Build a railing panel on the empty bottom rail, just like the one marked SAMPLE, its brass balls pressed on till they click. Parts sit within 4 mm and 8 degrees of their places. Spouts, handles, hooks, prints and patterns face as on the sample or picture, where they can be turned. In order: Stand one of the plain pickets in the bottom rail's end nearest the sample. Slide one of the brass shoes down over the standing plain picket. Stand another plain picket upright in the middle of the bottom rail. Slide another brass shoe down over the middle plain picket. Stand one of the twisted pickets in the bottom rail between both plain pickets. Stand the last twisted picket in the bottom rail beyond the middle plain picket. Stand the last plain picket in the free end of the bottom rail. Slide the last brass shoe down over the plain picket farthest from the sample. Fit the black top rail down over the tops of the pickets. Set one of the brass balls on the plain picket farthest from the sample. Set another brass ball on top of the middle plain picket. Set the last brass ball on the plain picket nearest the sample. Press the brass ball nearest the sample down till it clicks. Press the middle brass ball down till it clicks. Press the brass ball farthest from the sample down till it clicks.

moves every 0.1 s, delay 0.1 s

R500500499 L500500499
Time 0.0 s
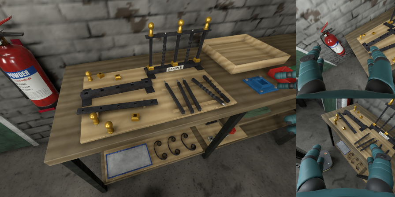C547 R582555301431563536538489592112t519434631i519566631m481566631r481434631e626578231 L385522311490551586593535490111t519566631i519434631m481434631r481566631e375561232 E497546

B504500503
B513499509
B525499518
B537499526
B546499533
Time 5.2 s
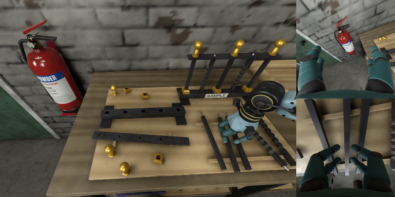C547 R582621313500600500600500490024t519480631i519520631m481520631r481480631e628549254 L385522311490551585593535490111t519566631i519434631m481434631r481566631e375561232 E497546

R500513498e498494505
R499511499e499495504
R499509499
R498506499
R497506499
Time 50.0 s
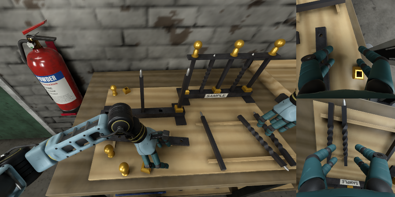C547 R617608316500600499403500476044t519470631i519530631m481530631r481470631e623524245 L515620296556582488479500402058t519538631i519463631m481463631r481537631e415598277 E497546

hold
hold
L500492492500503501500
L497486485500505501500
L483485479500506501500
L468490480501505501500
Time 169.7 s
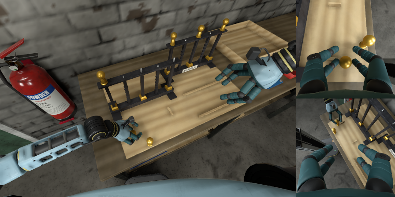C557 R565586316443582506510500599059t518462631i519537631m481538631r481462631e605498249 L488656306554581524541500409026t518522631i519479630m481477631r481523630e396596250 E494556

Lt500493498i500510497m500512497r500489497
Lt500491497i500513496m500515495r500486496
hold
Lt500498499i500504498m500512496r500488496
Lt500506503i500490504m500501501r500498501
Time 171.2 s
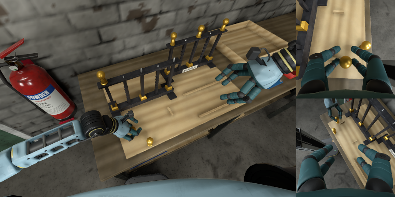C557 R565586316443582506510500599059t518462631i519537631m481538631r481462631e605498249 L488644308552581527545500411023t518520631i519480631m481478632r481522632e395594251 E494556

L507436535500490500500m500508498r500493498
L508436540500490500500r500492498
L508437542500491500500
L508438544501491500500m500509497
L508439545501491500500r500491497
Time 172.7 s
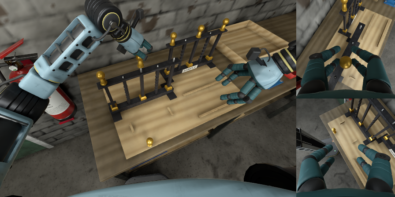C557 R565586315443582506510500599059t518462631i519537631m481538631r481462631e604498248 L498584361535581546579500439023t518520631i519480631m481478631r481522631e424572292 E494556

hold
Lm500513496
Lr500487496
hold
hold
L498503498m500514496r500486496
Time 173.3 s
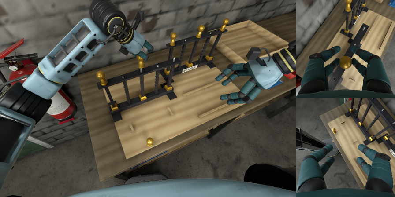C557 R565586315443582506510500599059t518462631i519537631m481538631r481462631e605498248 L498586362534581547581501441023t518520631i519480631m481478631r481522631e424573292 E494556

L497506498500499499500
L497509498
L497508498m500515496
L498507499r500485495
L499506499
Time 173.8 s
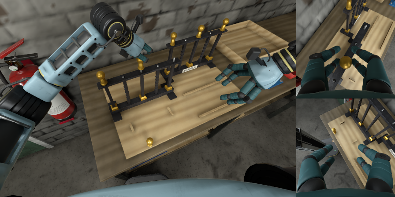C557 R565586315443582506510500599059t518462631i519537631m481538631r481462631e605498248 L497589362534581548581500442023t518520631i519480631m481479632r481522631e424574291 E494556

L499504498
L499502498m500515495
Lm500516495r500484495
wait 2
L499502498m500516494r500483494
L499506498
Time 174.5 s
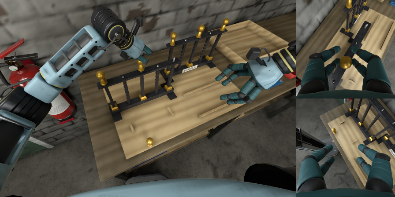C557 R565586315443582506510500599059t518462631i519537631m481538631r481462631e605498248 L497590362534581548581500442023t518520631i519480631m481479632r481522631e423575291 E494556

L499509498
L498509498m500517494
Lr500482494
hold
L499501498
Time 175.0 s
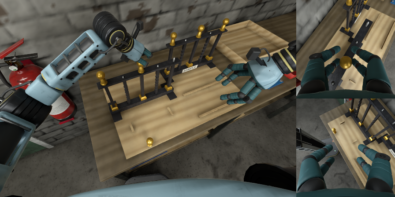C557 R565586315443582506510500599059t518462631i519537631m481538631r481462631e605498248 L497593362534581548581500442023t518520631i519480631m481479631r481522631e423576290 E494556

hold
Lr500481493
L499500499m500517493
R499499499502496500500 Lt500512500i500488500m500505496r500493496
R499499499505490501500 L499501499t500514500i500486500m500501496r500498496
R499500498511479503500 Lm500499497r500500497
R499502497517468504500 Lm500497498r500502498
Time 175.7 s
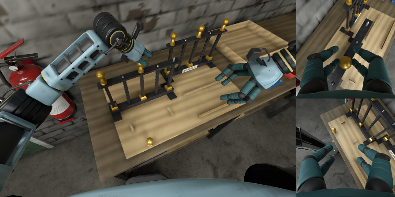C557 R565586315442581505504497600059t518462631i519537631m481538631r481462631e607500249 L497594362534581548581500442044t518531631i519471631m481477629r481522629e423577290 E494556

R498504496522460505500 Lm500495500r500504500
R497507495526455506500 Lm500494501r500506501
R496508494528453508500 L499494499m500492502r500508502
R495511492530452509500 L499485499m500493502r500508502
R494512491531453509500 L496474498r500506502e503491505
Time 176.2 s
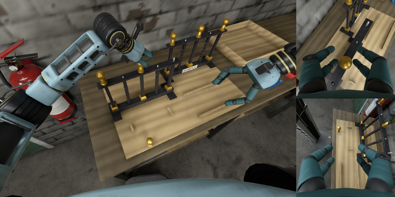C557 R564588314435576495451464580059t518462631i519537631m481538631r481462631e618513250 L497593362534581548581500442051t518534631i519466631m481470630r481529630e423576290 E494556

R492514490533453509500 L492465495500501500500m500497501r500504501
R490515489534454510500 L480464489500502500500
R488516489535455511500 L463468480500503500500
R486517488535455511500 L447477473500503500500
R484518488536456511500 L436486467499503500500
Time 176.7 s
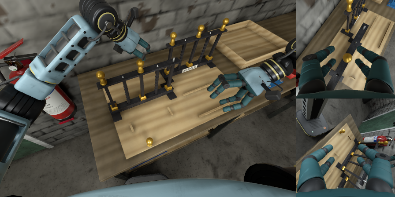C557 R561594310431571485427432511059t518462631i519537631m481538631r481462631e625529251 L490581358535581547580500440051t518534631i519466631m481466631r481533631e415572289 E494556

R483519488537456511500 L431494465499503501500e450507466
R482520487537457511500 L431499465
R482521488538457512500 L432503465499502501500
R481521488538458512500 L432505465499502501500
R479521488539458512500 L432506464499502501500
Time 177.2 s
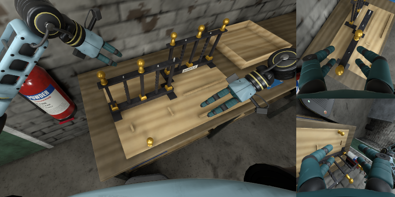C557 R556602306431569480451434443059t518462631i519537631m481538631r481462631e628539253 L466578347537581546578500438051t518534631i519466631m481466631r481534631e399574276 E494556

R476521488539458511500 L431507464499502501500
R475521489540458511500 L431508464499502500500
R474522489540458511500 L431509464499502500500
R475520490537461510500 L436509467499502500500e471467429
R477518491533466509500 L445508471499502501500e479455438
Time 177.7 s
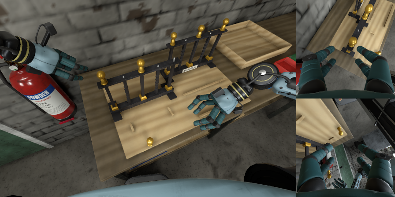C557 R545612302433571477514481403059t518462631i519537631m481538631r481462631e628554257 L436582332538581545576500435051t518534631i519466631m481466631r481534631e378567244 E494556

R480515493529470508500 L455507475499503501500e486431444
R480516493529471508500 L460506477499503501500e497404451
R477517493533467508500 L456506476
R474519492537463508500 L453505476500501501500
R472520493539460508500 L456503479501501500500
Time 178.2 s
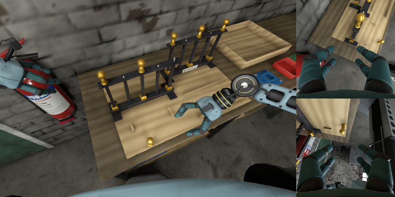C557 R536619299435573478556526421059t518462631i519537631m481538631r481462631e626566260 L417585322539582542573499432051t518534631i519466631m481466631r481534631e377535223 E494556

R470521493540459508500 L467503484500502500500
R469521494541459508500 L482502490
R469520494541459507500
R470520494541459506500 L499500498
R471519494540459505500
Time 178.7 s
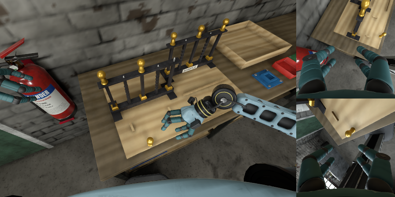C557 R524628297438577484579561489059t518462631i519537631m481538631r481463631e620580263 L407586318540582542572500431051t518534631i519466631m481466631r481534631e379531219 E494556

R472519495540459505500
R473518496540459504500
R474518496541459503500
R476518496541459501500
R478518497541459500500
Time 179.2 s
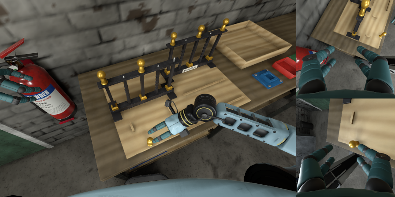C557 R512636296441580494559548565059t518462631i519537631m481538631r481463631e612590266 L407586318540582541572500431051t518534631i519466631m481466631r481534631e379531219 E494556

R480517497539460499500
R483517497536463498500
R486517498530470498500
R489520498519481499500
R492519498
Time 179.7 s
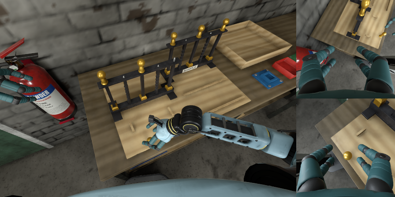C557 R504643296443582505515504599059t518462631i519537631m481538631r481463631e608594268 L407586318540582541572500431051t518534631i519466631m481466631r481534631e379531219 E494556

R495513498
hold
hold
R501500499
hold
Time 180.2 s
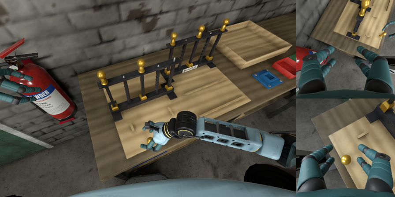C557 R502648296443582506510500599059t518462631i519537631m481538631r481462631e606596268 L407586318540582541572500431051t518534631i519466631m481466631r481534631e379531219 E494556

hold
hold
R502500500
R503500500 L502499498
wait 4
R501508499t500510500i500490500m500490500r500510500
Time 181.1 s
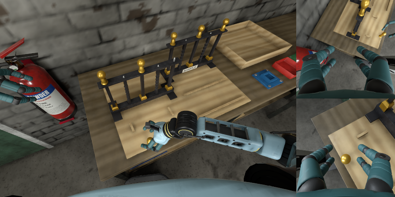C557 R503648296443582506510500599059t518462631i519537631m481538631r481462631e606596268 L407586317540582541572500431051t518534631i519466631m481466631r481534631e379531219 E494556

R500516499t500512500i500488500m500488500r500512500
R500521499t500512500i500488500m500488500r500512500
R500521499t500511500i500489500m500488500r500512500
R501514499t500503499i500495499m500495499r500505499
Rt500503500i500496500m500496500r500504500
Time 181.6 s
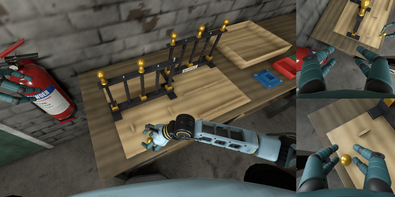C557 R503654296443582506510500599030t519477631i519524631m481524631r481476631e605597267 L407586317540582541572500431051t518534631i519466631m481466631r481534631e379531219 E494556

R501502499t500501500i500497499m500497499r500504499
Rt500506499i500492498m500491498r500509498
Rt500509498i500487496m500486496r500514496
Rt500508497m500485495r500514495
hold
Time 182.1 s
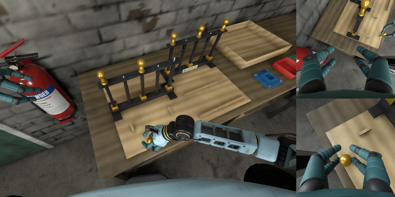C557 R503655296443582506510500599010t519485629i519512628m481522631r481479631e605598267 L407586317540582541572500431051t518534631i519466631m481466631r481534631e379531219 E494556

Rt500495502i500508503m500498500r500501500
Rm500498501r500502501
Rt500494503
R501500499m500496500
Rr500504500
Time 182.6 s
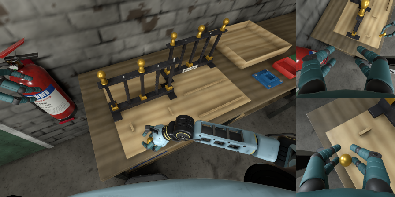C557 R503655296443582506510500599023t518480631i519519631m481522632r481478632e605598267 L407586317540582541572500431051t518534631i519466631m481466631r481534631e379531219 E494556

R501496499m500495499r500504499 L501500499
R501489499r500505499
R502479501500503500500m500495499r500505498
R503469505500508500500m500494499r500506498
R506459513500513500500
R510451524500517500500m500493498r500506498
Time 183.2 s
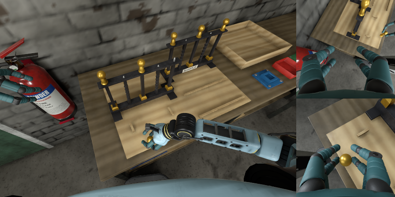C557 R503649297443582509515500599023t518480631i519520631m481522632r481478632e607596267 L407586317540582541572500431051t518534631i519466631m481466631r481534631e379531219 E494556

R514446535500519500500r500507498
R516445542500519500500
R518446547500517500500m500492498
R519447550500516501500m500492497r500508497
R520449552501515501500
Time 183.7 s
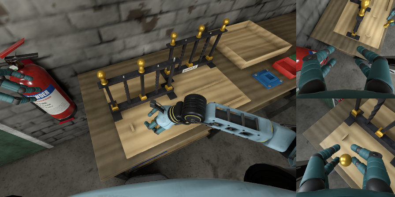C557 R509627313447582522539500592023t518480631i519520631m481522632r481478632e609590273 L407586317540582541572500431051t518534631i519466631m481466631r481534631e379531219 E494556

R520450552501514500500
R520451553501514500500m500491497r500509497
R521452554500514500500
R521454555500514500500
R522455556500514500500r500510497
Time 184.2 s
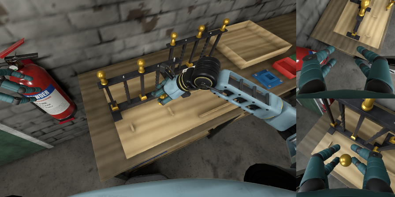C557 R517608335453582532557501582023t518480631i519520631m481522631r481478631e607584282 L407586317540582541572500431051t518534631i519466631m481466631r481534631e379531218 E494556

R521456556501514500500m500490497
R522457557501515500500
R522459558501516500500
R523461559501518500500m500489497r500511497
R522467557501519500500
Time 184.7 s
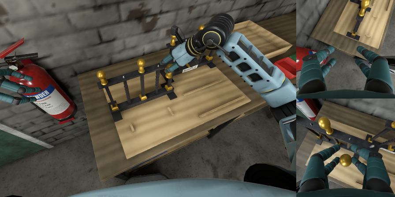C557 R526590359460582541572501569023t518480631i519520631m481522631r481478631e600577292 L407586317540582541572500431051t518534631i519466631m481466631r481534631e379531218 E494556

R521475553501521500500
R517488543501521499500r500512497
R512501531501520499500m500488497
R507508517501516499500
R504508507
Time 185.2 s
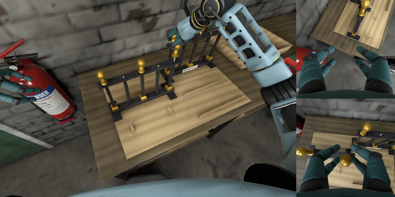C557 R533584378473582550588501547023t518480631i519520631m481522631r481479631e593572299 L407586317540582541572500431051t518534631i519466631m481466631r481534631e379530218 E494556

R502504501501505500500m500487496r500513496
hold
R501500499
hold
R501500499m500486496r500514496
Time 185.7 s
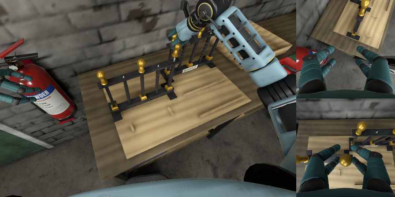C557 R534586380476582552591500541023t518480631i519520631m481521632r481479631e593573299 L407586317540582541572500431051t518534631i519466631m481466631r481534631e379530218 E494556

R501503498501500500500
R501507497m500486495
R501509497
R501508497r500515495
R501507498m500485495
R501506499e497506499
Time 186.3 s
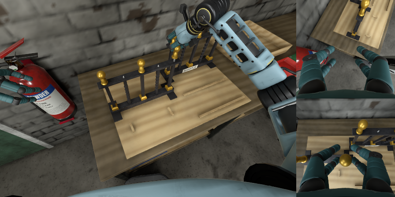C557 R534589379476582553591500541023t518480631i519520631m481521631r481479632e594574298 L407586317540582541572500431051t518534631i519466631m481466631r481534631e379531218 E494556

hold
hold
R501500498r500516495
Rr500516494
Rm500484494
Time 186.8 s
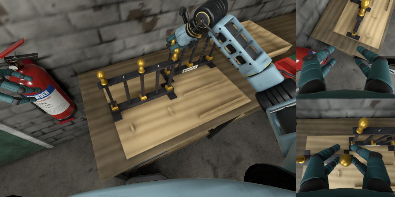C557 R534590379477582553591500541023t518480631i519520631m481521631r481479632e593576297 L407586317540582541572500431051t518534631i519466631m481466631r481534631e379531218 E494556

hold
R501501499r500517494
R501504499
R501507498
R501509498
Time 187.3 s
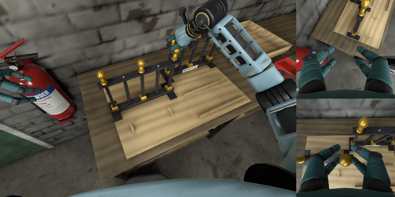C557 R534591379476582553591500541023t518480631i519520631m481521631r481479631e594576297 L407586317540582541572500431051t518534631i519466631m481466631r481534631e379531218 E494556

R501508498m500483494
hold
Rr500518494
Rr500518493
hold
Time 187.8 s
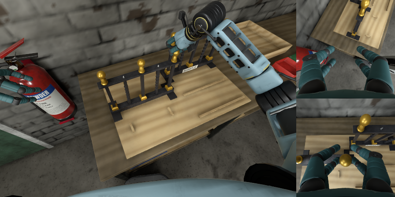C557 R534593379477582553591500541023t518480631i519520631m481521631r481479631e594577297 L407586317540582541572500431051t518534631i519466631m481466631r481534631e379531218 E494556

hold
Rt500490499i500510500m500492495r500508495
Rt500487499i500513500m500498496r500503496
Rt500489500m500500497r500501497
Ri500507500m500501498r500499498
Rm500503499r500497499
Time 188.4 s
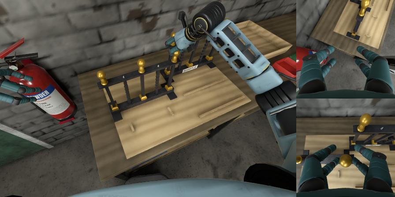C557 R534594379477582553591500541046t519468631i519531631m481523629r481478629e594577297 L407586317540582541572500431051t518534631i519466631m481466631r481534631e379531218 E494556

Rt500499500m500504500r500496500
Rm500506501r500494501
Rm500507502r500492502
Rm500507502r500493502
Rr500495502
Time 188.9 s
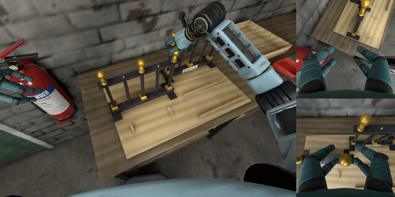C557 R534594379477582553591500541049t518467631i519533631m481529630r481471630e594577297 L407586317540582541572500431051t518534631i519466631m481466631r481534631e379531218 E494556

Rm500503501
hold
hold
R501490499500500499500t500505500i500495500m500495500r500505500
R501480499499500499500m500495500
R500472500t500505500i500495500r500505500
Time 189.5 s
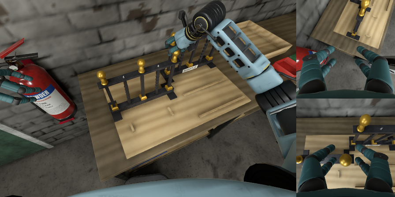C557 R534592379477582553591500541046t518469631i519531631m481531631r481469631e594577297 L407586317540582541572500431051t518534631i519466631m481466631r481534631e379531218 E494556

R500472500498500499500t500505500i500495500m500495500r500505500
R500480499t500505500i500495500m500495500r500505500
Rt500505500i500495500r500505500
Rt500505500i500495500m500495500r500505500
Rt500505500i500495500m500496500r500505500
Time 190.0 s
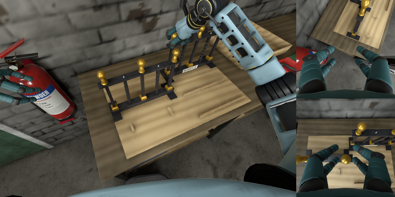C557 R533584379478583551591499541030t518477631i519524631m481524631r481476631e592572300 L407586317540582541572500431051t518534631i519466631m481466631r481534631e379531218 E494556

R502499499t500505500i500495500m500496500r500505500
Rt500505500i500495500m500496500r500505500
Rt500505500i500495500m500496500r500505500
Rt500505500i500495500m500496500r500505500
Rt500505500i500495500m500496500r500505500
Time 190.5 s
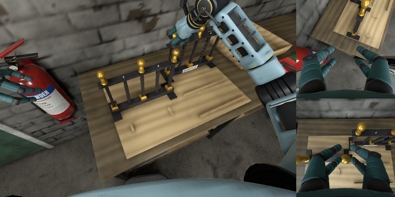C557 R534584380478583551591499541015t518485631i519517631m481519631r481483631e592572300 L407586317540582541572500431051t518534631i519466631m481466631r481534631e379531218 E494556

Rt500505500i500495500m500496500r500505500
Rt500505500i500495500m500496500r500505500
Rt500505500i500495500m500496500r500505500
Rt500505500i500495500m500496500r500505500
Rt500505500i500495500m500496500r500505500
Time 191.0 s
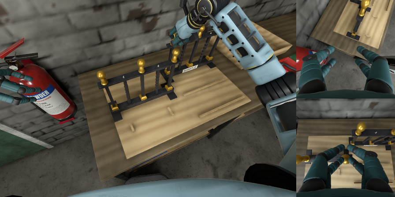C557 R534584380478583551591499541001t518492631i519510631m481513631r481490631e592572300 L407586317540582541572500431051t518534631i519466631m481466631r481534631e379531218 E494556

Ri500495500m500501500r500505500
Rt500502499i500497499m500497499r500503499
R500502498t500511494i500483491m500484493r500516492
R500506498500500501500t500508496i500488494m500488496r500511495
R499509498t500504499i500495498m500497499r500502499
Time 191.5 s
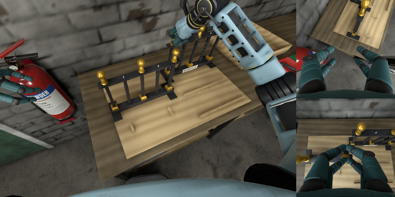C557 R533584379478583551591499541000t518495630i519507631m481508630r481497630e592572300 L407586317540582541572500431051t518534631i519466631m481466631r481534631e379531218 E494556

R499510499499500501500t500502499i500496498
R500509499i500496498
R500508500i500496498
R500508500
R500510500
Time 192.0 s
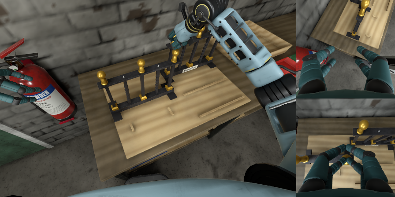C557 R533587380477583551591500541000t518495631i519507631m481509630r481495630e592573300 L407586317540582541572500431051t518534631i519466631m481466631r481534631e379531219 E494556

R501512501
R501513502
R501514502t500502499i500496498m500497500
hold
hold
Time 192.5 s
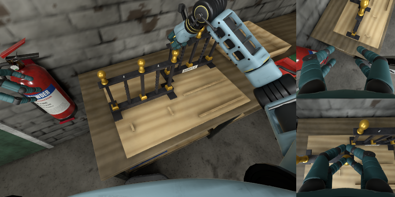C556 R533588381477583551591500541000t518495631i519507631m481509629r481495629e592574301 L407586318540582542572500431051t518534631i519466631m481466631r481534631e379531220 E494556

hold
R501509502
R502505501
R502498500
R501491500
R499478498t500502499
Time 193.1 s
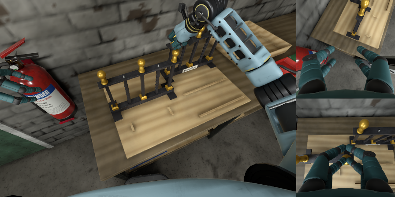C556 R533587380477584550591500541000t518495631i519507631m481509630r481495630e592573300 L407586318540582541572500431051t518534631i519466631m481466631r481534631e379531219 E494556

R493466494i500497498r500503499
R479459486
R463460479e473486516
R449470474
R441481472
